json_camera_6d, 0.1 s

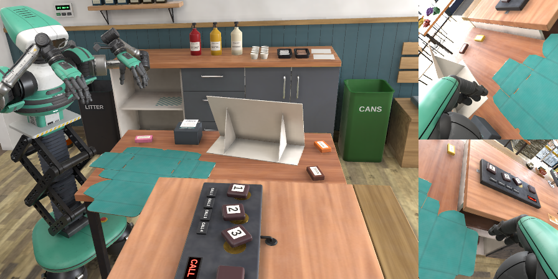R -486 -158 1406, 5 90 43, 84 20 -50, 96, tips 15 -12 123, 21 106 124, 4 106 125, -13 107 122, -28 104 102. L -340 -244 1669, 4 90 43, -84 -20 50, 96, tips 15 12 123, 21 -106 124, 4 -106 125, -13 -107 122, -28 -104 102. Base. Camera 814, -5 -90 -43
{"right": {"position": [-0.486, -0.158, 1.406], "rotation": [0.539, -0.387, 0.748, 0.841, 0.198, -0.503], "gripper": 0.096, "thumb": [0.015, -0.012, 0.123], "index": [0.021, 0.106, 0.124], "middle": [0.004, 0.106, 0.125], "ring": [-0.013, 0.107, 0.122], "little": [-0.028, 0.104, 0.102]}, "left": {"position": [-0.340, -0.244, 1.669], "rotation": [-0.540, 0.385, -0.748, -0.840, -0.200, 0.504], "gripper": 0.096, "thumb": [0.015, 0.012, 0.123], "index": [0.021, -0.106, 0.124], "middle": [0.004, -0.106, 0.125], "ring": [-0.013, -0.107, 0.122], "little": [-0.028, -0.104, 0.102]}, "base": [0.000, 0.000, 0.000]}

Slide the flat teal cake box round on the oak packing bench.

{"right": {"position": [-0.488, -0.161, 1.408], "rotation": [0.539, -0.385, 0.749, 0.841, 0.195, -0.505], "gripper": 0.096, "thumb": [0.015, -0.012, 0.123], "index": [0.021, 0.106, 0.124], "middle": [0.004, 0.106, 0.125], "ring": [-0.013, 0.107, 0.122], "little": [-0.028, 0.104, 0.102]}, "left": {"position": [-0.343, -0.246, 1.671], "rotation": [-0.540, 0.383, -0.749, -0.840, -0.197, 0.505], "gripper": 0.096, "thumb": [0.015, 0.012, 0.123], "index": [0.021, -0.106, 0.124], "middle": [0.004, -0.106, 0.125], "ring": [-0.013, -0.107, 0.122], "little": [-0.028, -0.104, 0.102]}, "base": [0.000, 0.000, 0.000]}
